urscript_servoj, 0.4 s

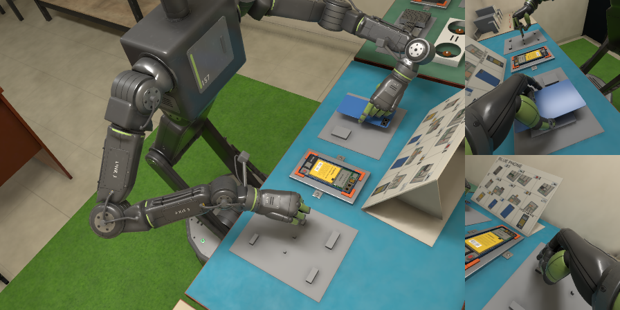R joints 3 51 -27 125 26 -36 43, 438 -155 62, 27 41 -87, 91 20 38, 0, tips 21 44 80, 17 47 124, 6 44 74, -10 40 66, -22 39 60. L joints 52 41 -51 66 102 -98 -62, 440 251 46, -42 0 -91, -2 100 1, 49, tips 15 -3 124, 15 -91 125, 6 -43 69, -10 -40 61, -21 -40 55. Torso joints 464. Base. Camera 750 -621 1010, -47 43 -77, 81 56 -18
servoj([0.0568, 0.8855, -0.4789, 2.1738, 0.4592, -0.6305, 0.7513]) # right
rq_move(255) # right
set_thumb([0.021, 0.044, 0.080]) # right
set_index([0.017, 0.047, 0.124]) # right
set_middle([0.006, 0.044, 0.074]) # right
set_ring([-0.010, 0.040, 0.066]) # right
set_little([-0.022, 0.039, 0.060]) # right
servoj([0.9096, 0.7176, -0.8834, 1.1526, 1.7812, -1.7102, -1.0886]) # left
rq_move(124) # left
set_thumb([0.015, -0.003, 0.124]) # left
set_index([0.015, -0.091, 0.125]) # left
set_middle([0.006, -0.043, 0.069]) # left
set_ring([-0.010, -0.040, 0.061]) # left
set_little([-0.021, -0.040, 0.055]) # left
set_torso([0.464])
set_base([0.000, 0.000, 0.0000])

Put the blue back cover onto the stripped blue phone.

servoj([0.0541, 0.8829, -0.4804, 2.1691, 0.4560, -0.6253, 0.7495]) # right
set_thumb([0.021, 0.044, 0.081]) # right
set_index([0.017, 0.048, 0.125]) # right
set_middle([0.006, 0.044, 0.075]) # right
servoj([0.9286, 0.5677, -0.9319, 1.2707, 1.7394, -1.6081, -0.8647]) # left
rq_move(164) # left
set_thumb([0.016, -0.022, 0.124]) # left
set_index([0.016, -0.072, 0.125]) # left
set_middle([0.006, -0.043, 0.065]) # left
set_ring([-0.010, -0.041, 0.057]) # left
set_little([-0.021, -0.041, 0.052]) # left
set_torso([0.466])
